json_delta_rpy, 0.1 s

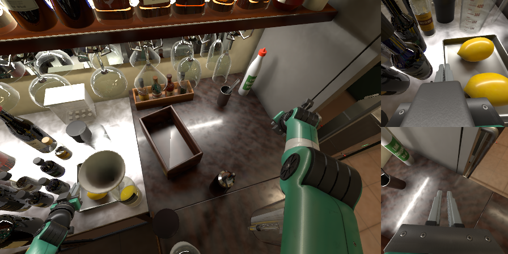R 458 -637 227, 39 -37 -84, -85 -49 -18, 12. L 451 183 18, 75 4 -66, 6 -100 0, 3. Base. Camera 194 -167 805, 48 -19 -86, -24 -97 8

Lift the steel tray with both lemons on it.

{"left": {"grip": 0.00}}
